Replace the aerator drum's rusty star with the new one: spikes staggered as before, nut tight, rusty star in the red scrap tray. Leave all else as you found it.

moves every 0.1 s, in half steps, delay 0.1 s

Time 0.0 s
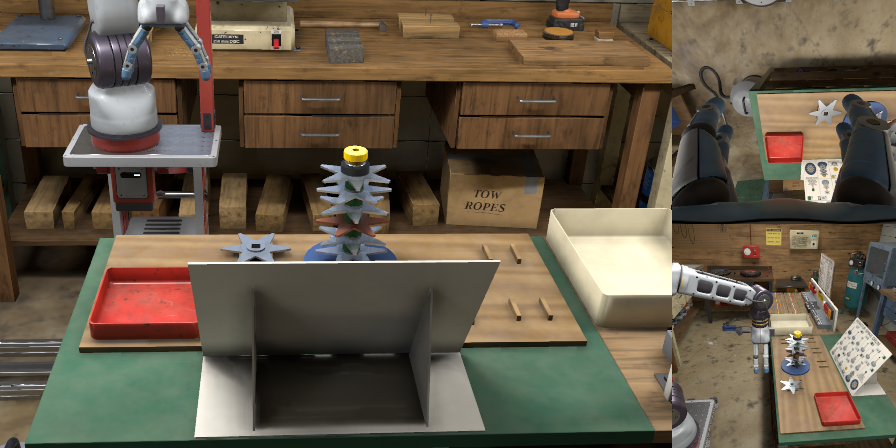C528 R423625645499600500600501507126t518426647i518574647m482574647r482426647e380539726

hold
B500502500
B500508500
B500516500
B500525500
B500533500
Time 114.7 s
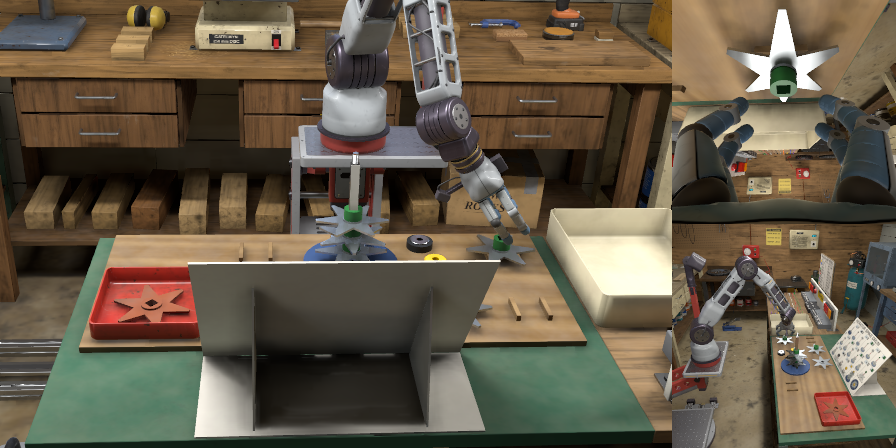C528 R590685614559581504493500600077t518453646i518547647m482546646r482453646e535562670

hold
hold
R500500500
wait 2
R500514500t500504500i500496500m500496500r500504500
R500528500t500502500i500497500m500497500
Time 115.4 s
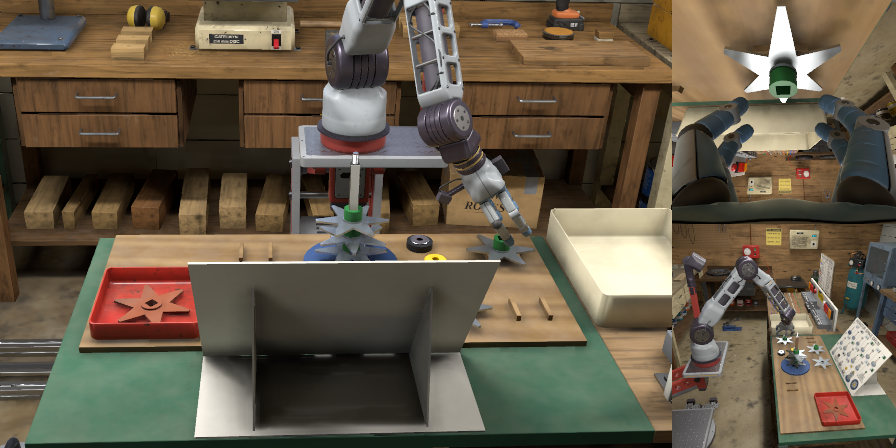C528 R590686614559581504493500600077t518453646i518547647m482546646r482453646e536563670

R500540500t500507500i500490500m500490500r500511500
R500542500t500501500i500498500m500498500r500502500
R499538498t500503500i500495500m500495500r500505500
R500526500t501500500i500502500m500502500r500498500
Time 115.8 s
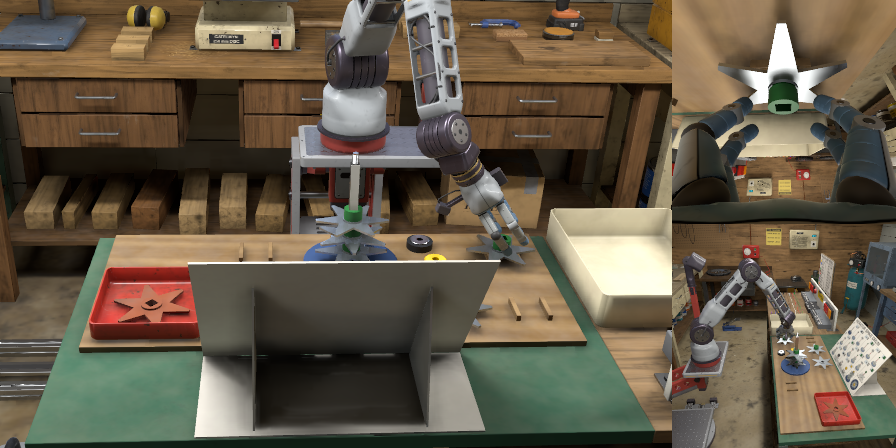C528 R590693614559581504493500600066t518458647i518540647m482540646r482460646e537567665

R500516500
R500510500
hold
R500502500
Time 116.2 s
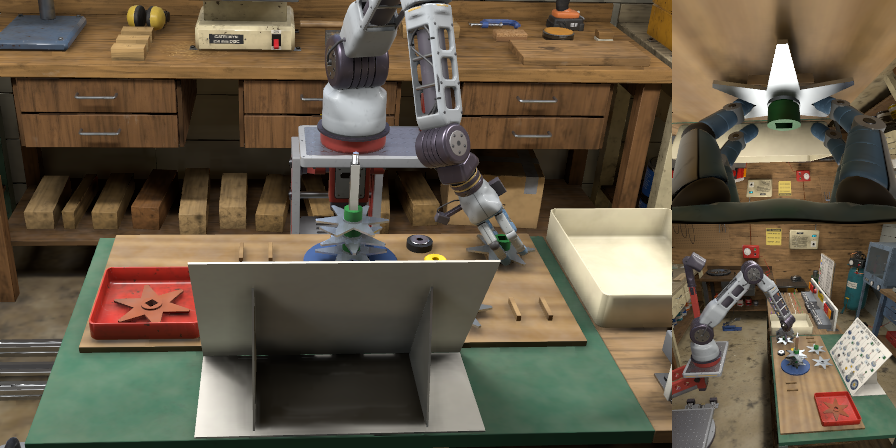C528 R590697614559581504493500600067t519458647i518542647m482541646r482459646e538569663

Rt499502500i500498500m500498500r500502500
Rt499505500i500495500m500495500r500505500
hold
Rt500501500i500498500m500499500r500501500
Rt500506499i500491499m500493499r500507499
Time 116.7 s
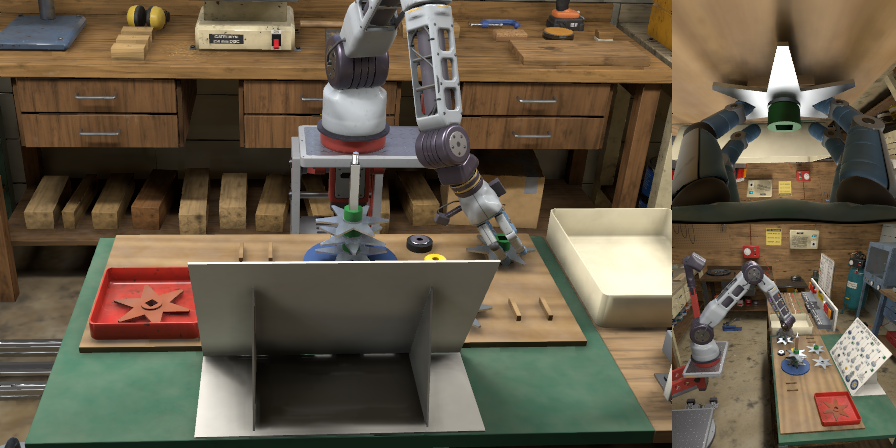C528 R590697614559581504493500600064t518460647i518540647m482538647r482463646e538569663

Rt500512498i500483497m500485497r500515497
Rt500515497i500478496m500481496r500519496
hold
Rt500518497i500475495m500489498r500511498
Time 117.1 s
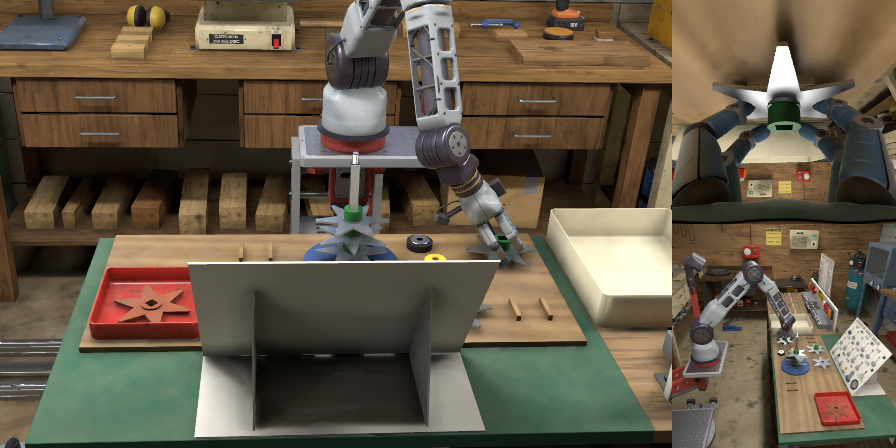C528 R590697614559581504493500600060t518462646i518538646m482523643r482478643e538569663

hold
hold
hold
R498492501
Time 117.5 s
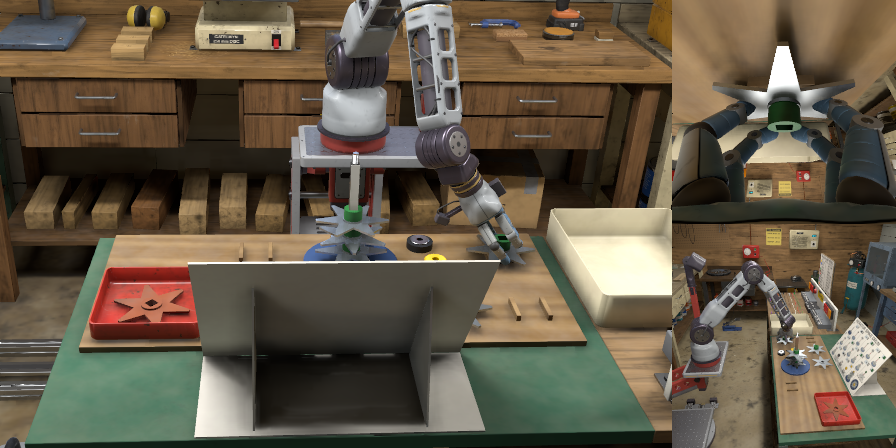C528 R590697614559581504493500600060t518462646i518538646m482515642r482485642e538569663

R498482501
R500472500500502500500
R502468499
R500456500
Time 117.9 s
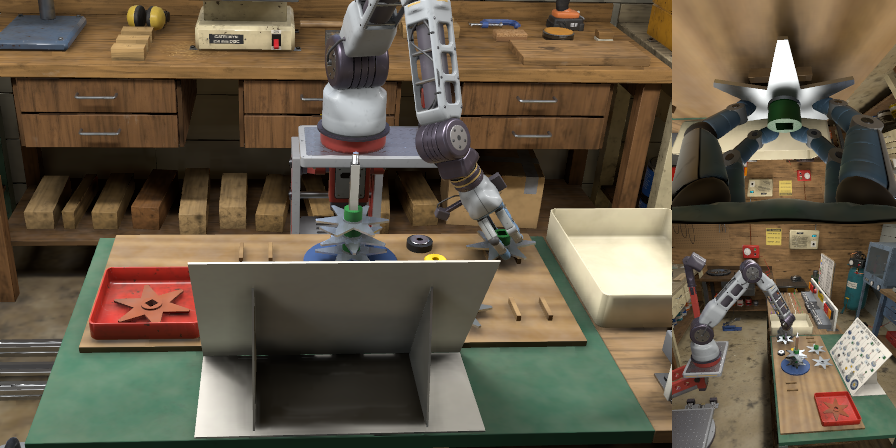C528 R590694614559581504494500600059t518463646i518538646m482515642r482486642e538567665

R497444499500498500500
R486426497500492500500
R471416493500482500500
R446416488500466500500
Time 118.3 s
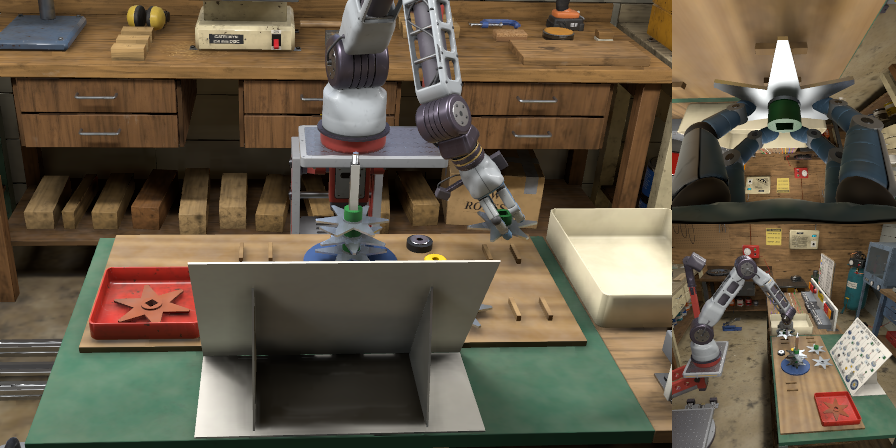C528 R589681614559581506490500600059t518463646i518538646m482515642r482486642e535562671

R425422485500454500500
R412428484500448500500
R410426484500446500500
R410428484502444499500
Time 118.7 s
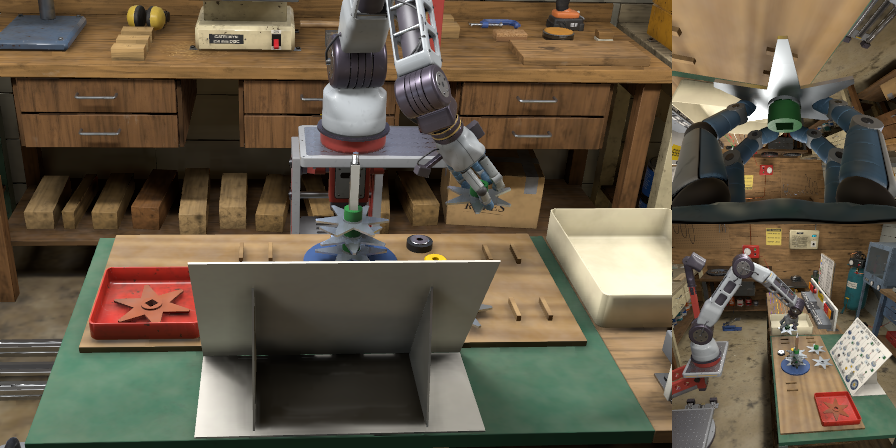C528 R573665612554581523460501592059t518463646i518538646m482514642r482486642e528559673

R410428484502444499500
R412428484500444500500
R412428484500444500500
R412428484500444500500
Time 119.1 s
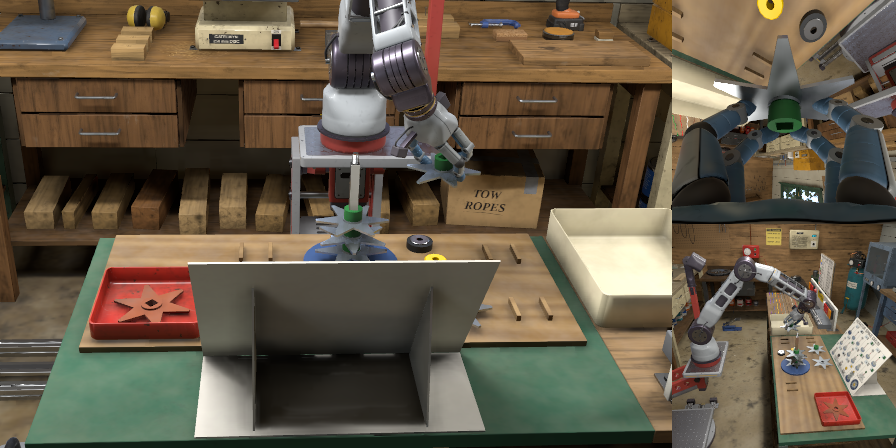C528 R554650609541581542428501570059t518463646i518538646m482514642r482486642e522561669

R410432484501444502500
R406442486501440502500
R401456485502438499500
R401476485502438499500
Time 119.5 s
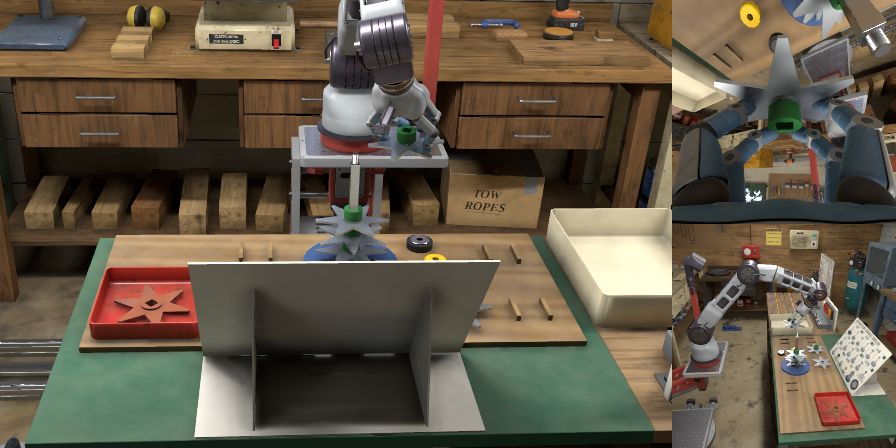C528 R534637606521581554407500536059t518463646i518538646m482514642r482486642e519564665

R406494486500440500500
R425508488501450502500
R446514491501464502500
R469516494500478500500
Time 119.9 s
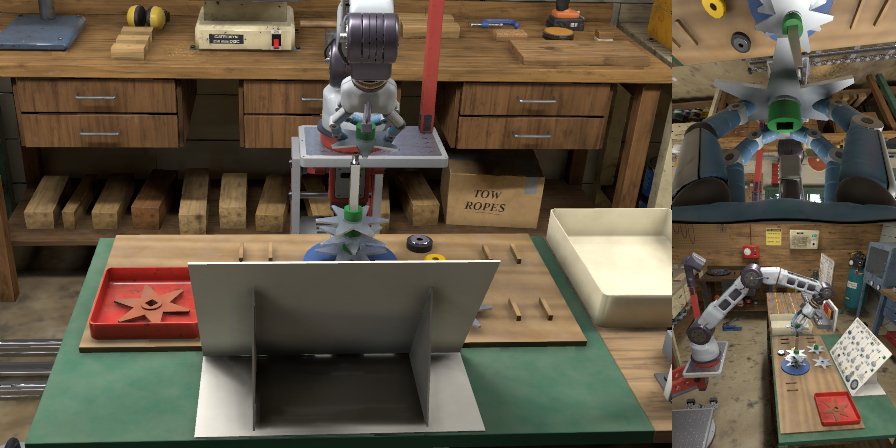C528 R516636604500581559400500500059t518463646i518538646m482514642r482486642e516569660

R484512498500488500500
R494508499
hold
R500500500
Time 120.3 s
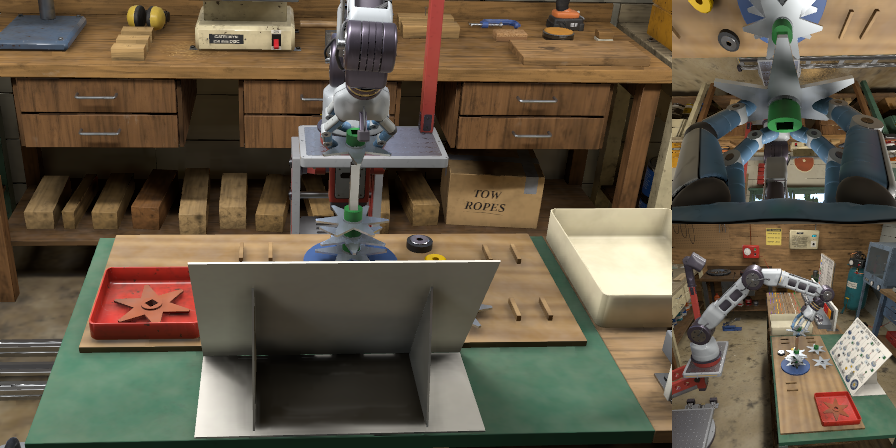C528 R513638603495581559400500492059t518463646i518538646m482514642r482486642e516570659

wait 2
R502508499
R503516498500502500500
R503524501
R501526502
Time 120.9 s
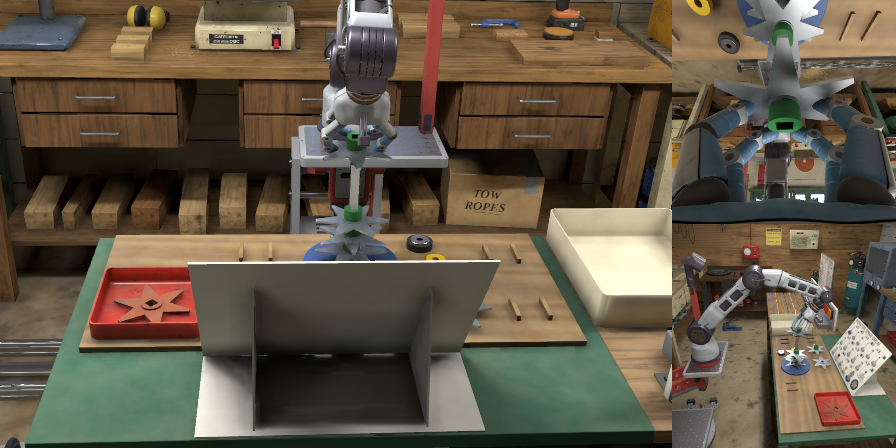C528 R513641603496581559400500493059t518463646i518538646m482514642r482486642e516570658

R500530500
R500530500
R500528500
R500530500
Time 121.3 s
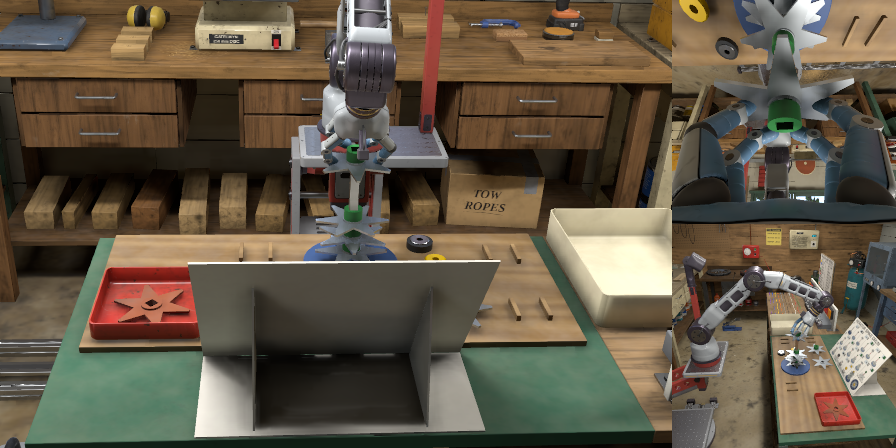C528 R513648603496581559400500493059t518463646i518538646m482514642r482486642e516572657

R500536500
R500546500
R500558500
R500568500
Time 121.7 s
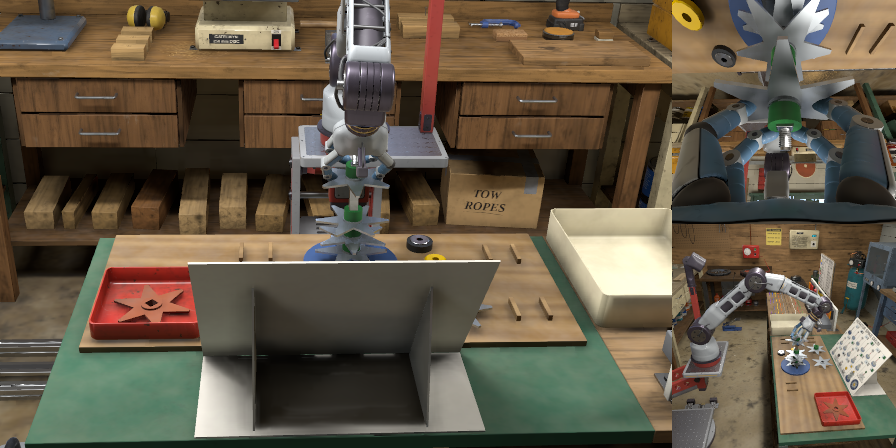C528 R513657603496581559400500493059t518463646i518538646m482514642r482486642e516574655

R500560500
R500542500
R500524500
R500514500
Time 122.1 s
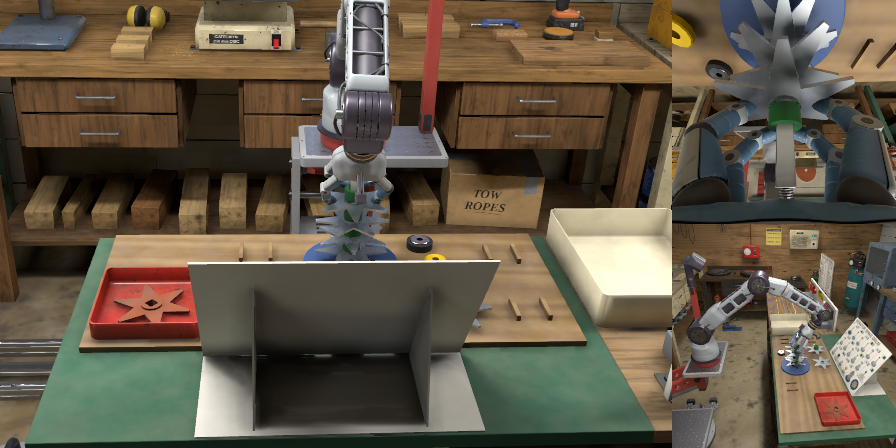C528 R513667603496581559400500493059t518463646i518538646m482514642r482486642e516577652

R500504500
R500504500t500512498i499481497m500501500r500499500
Rt500504499i500494499m500501500r500499500
Rt500499500i500501500
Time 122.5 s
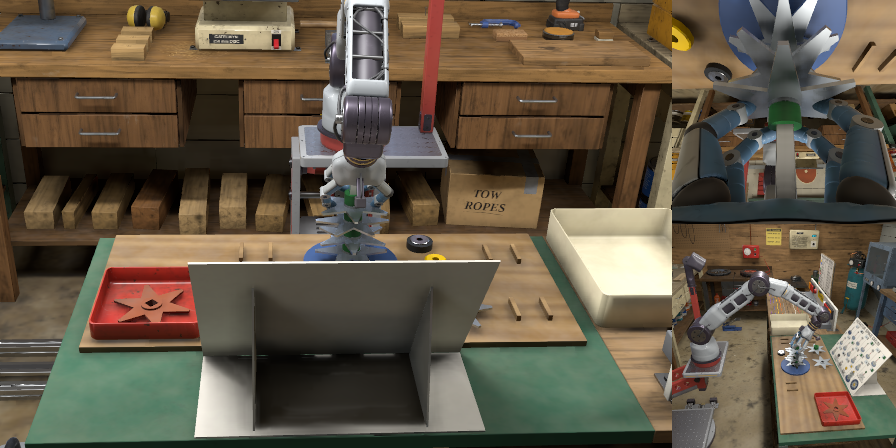C528 R513668603496581559400500493060t518463646i518539646m482515642r482486642e516578652

hold
Rm500501500r500499500
Rt500499500i500501500
Rt500497500i500502500m500503500r500497500
Rt500493500i500506500m500511502r500489502
Rt500491500i500509500m500519504r500481504
Rt500495500i500506500m500522504r500478504
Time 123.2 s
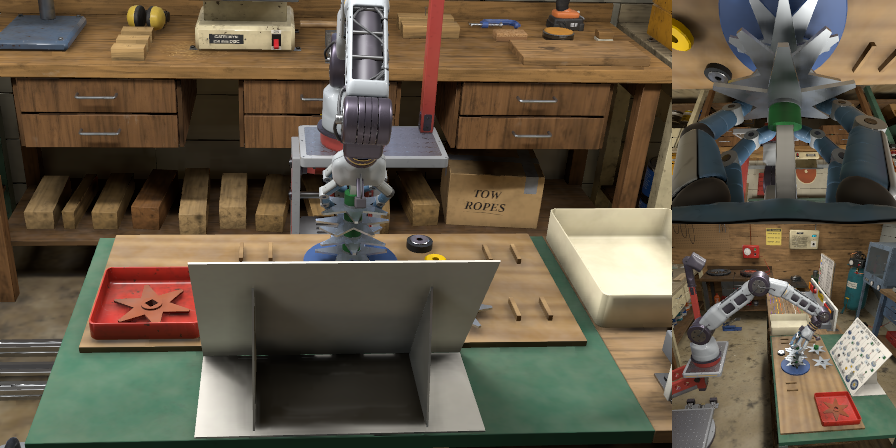C528 R513668603496581559400500493072t518456646i518544646m482522643r482479643e516578652

Rt500499500i500502500m500517502r500483502
Rt500503500i500498500m500510501r500490501
Ri500497500m500505500r500495500
Rt500503500i500496500
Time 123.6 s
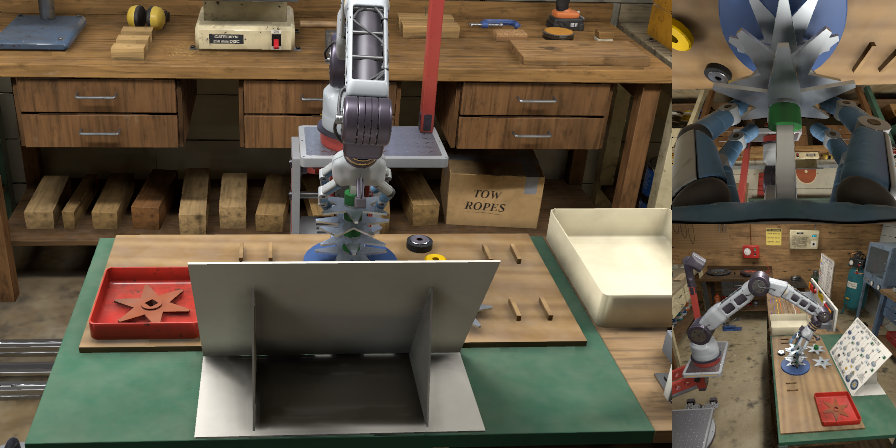C528 R513668603496581559400500493077t518454646i518548646m482541647r482459646e516578652

Rt500503500r500498500
Ri500497500
hold
R500496500t500498500i500501500m500502500r500498500
R501482497t500496500i500503500m500504500r500496500
R501466490m500504500
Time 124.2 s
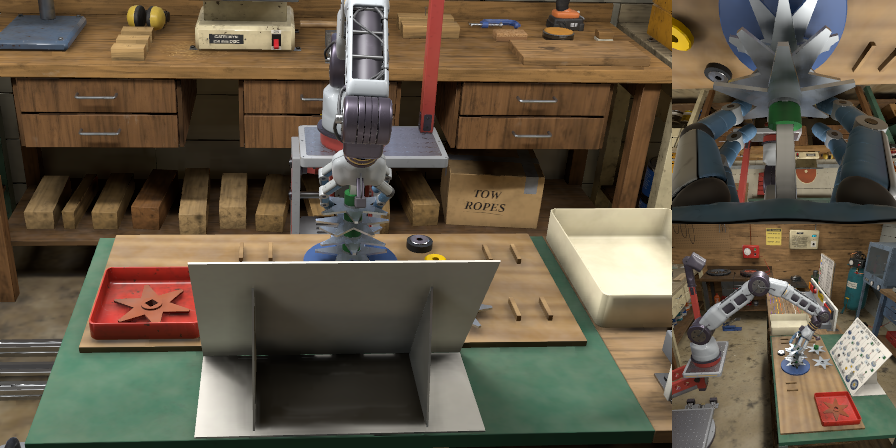C528 R513667603496581559400500493073t518455646i518545646m482544646r482456646e516577652

R503462464
R507470438499498498500
R519486420495484496500
R535498416488466493500
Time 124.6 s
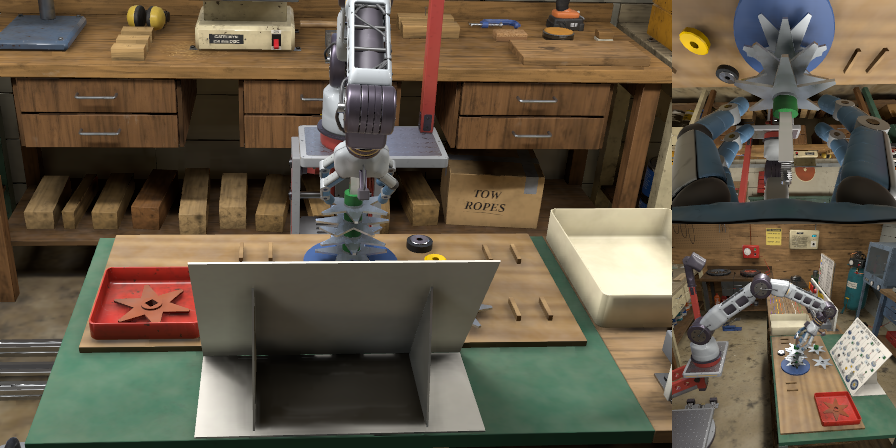C528 R514661594496581558400501492077t518453646i518546646m482546646r482454646e516581649

R561520426483442492500
R577536439479420490500
R585548448481408493500
R585556450484406498500
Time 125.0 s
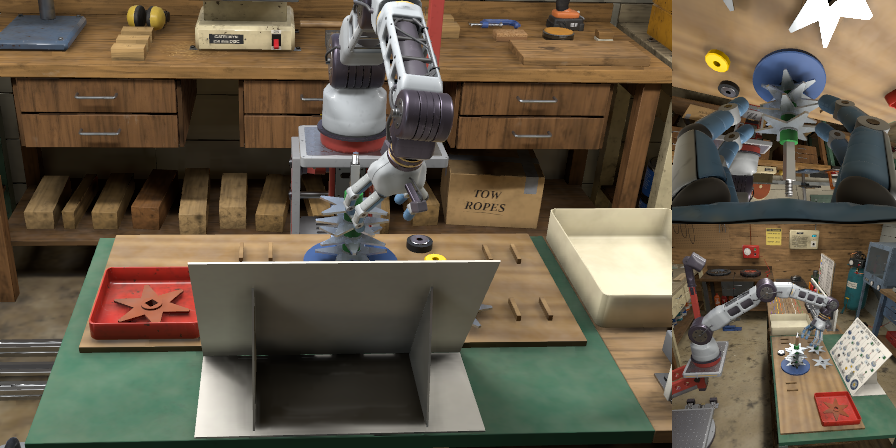C528 R526666579478588542414503449077t518453646i518546646m482547646r482454646e526589644

R585560450491406504500
R583560452495406511500
R580558451501410516500
R576554456504418521500
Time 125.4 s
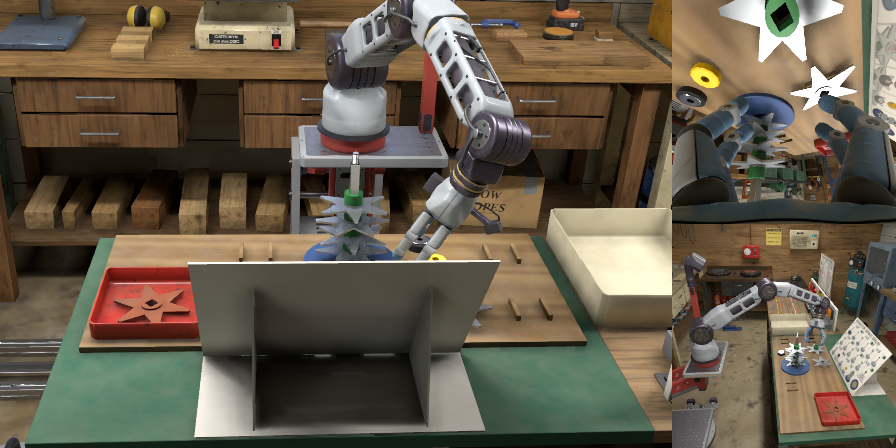C528 R542677568455588515464498407077t518453646i518546646m482547646r482453646e542593645

R559542466505438518500
R539528476504458514500
R520516487503476508500
R511510495501488504500
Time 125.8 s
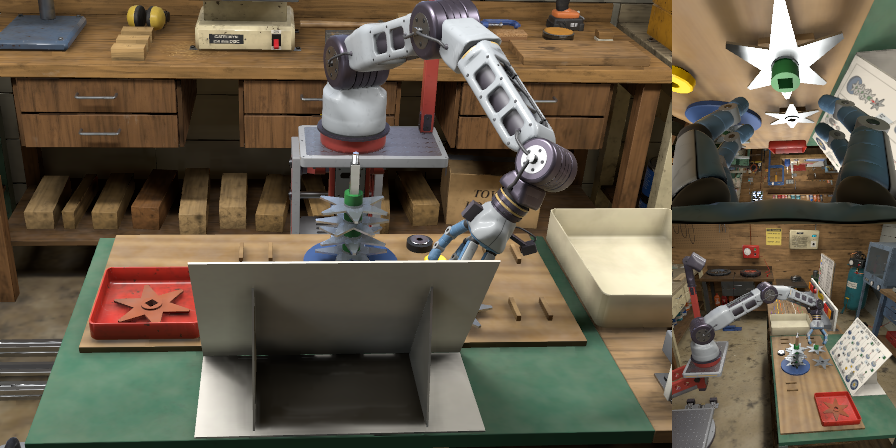C528 R553685561442582499503500400077t518453646i518546646m482547646r482453646e554601644

R503504498499494503500
R502502499
hold
hold
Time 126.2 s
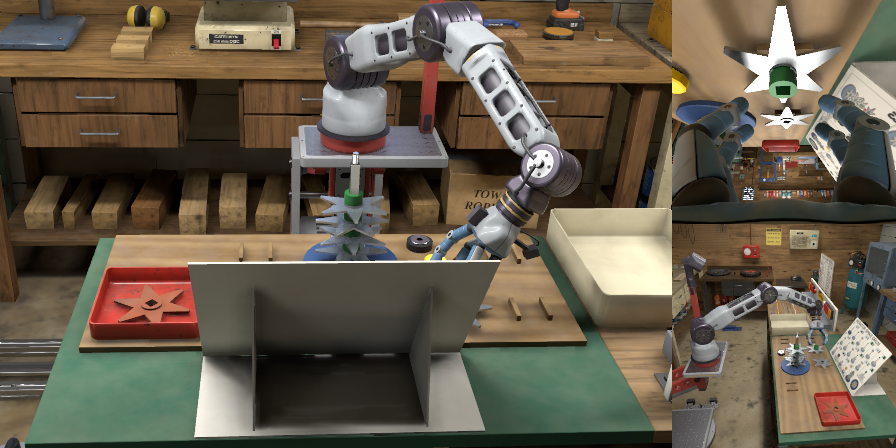C528 R554686561441581496507500400077t518453646i518546646m482547646r482453646e556603645

hold
R500514500t500503500i500498500m500498500r500502500
R500528500t500502500i500499500
R500540500t500506500i500492500m500492500r500508500
R500542500t500501500i500499500m500499500r500502500
